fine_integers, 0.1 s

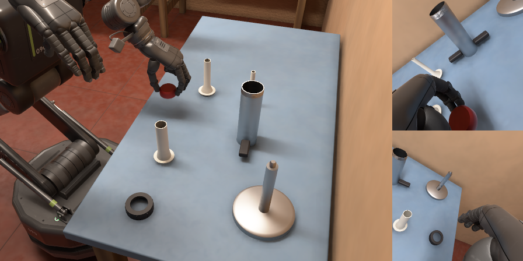R 469 -231 304, 0 0 -100, 100 0 0, 96, tips 15 -12 123, 21 106 124, 4 106 125, -13 107 122, -28 104 102. L 494 24 82, 0 0 -100, -94 -35 0, 39, tips 15 -17 124, 23 -71 125, 7 -71 125, -10 -41 57, -22 -41 51. Base. Camera 946 -615 663, -37 63 -68, 87 50 -1
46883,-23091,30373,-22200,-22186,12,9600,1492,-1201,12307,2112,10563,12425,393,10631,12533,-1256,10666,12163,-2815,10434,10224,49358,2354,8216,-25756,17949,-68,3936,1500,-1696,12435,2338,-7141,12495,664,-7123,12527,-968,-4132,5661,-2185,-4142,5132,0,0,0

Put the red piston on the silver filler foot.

46909,-23093,30384,-22208,-22199,8,9600,1492,-1200,12307,2112,10562,12425,393,10631,12533,-1256,10666,12164,-2815,10434,10224,49348,2362,11514,-25756,17944,-28,2451,1514,-2540,12331,2280,-6715,12413,650,-6606,12347,-1070,-4325,5588,-2153,-4146,5111,-1,-1,0
